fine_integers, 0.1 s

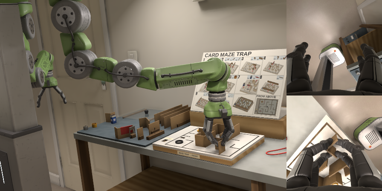R 351 -594 65, -1 3 -100, -74 68 3, 1, tips 20 -9 145, 18 7 145, -18 8 145, -18 -10 146. L 341 466 137, 0 0 -100, 83 -55 0, 126, tips 18 74 147, 18 -74 147, -18 -74 147, -18 74 147. Base. Camera -624 -1189 462, 71 68 -18, 68 -73 -10
35130,-59368,6545,12634,-28750,-486,54,2013,-929,14466,1842,725,14496,-1842,808,14525,-1842,-998,14552,34087,46625,13748,-27665,-14837,16,12610,1842,7399,14658,1842,-7408,14653,-1842,-7409,14653,-1842,7407,14654,0,0,0

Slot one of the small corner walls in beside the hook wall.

35123,-59380,6271,12628,-28752,-478,0,1573,1504,13039,2342,-2975,11893,-1342,-3095,11524,-1342,3100,11449,34095,46624,13745,-27669,-14839,12,12610,1842,7402,14656,1842,-7410,14652,-1842,-7410,14653,-1842,7410,14652,3,1,-2
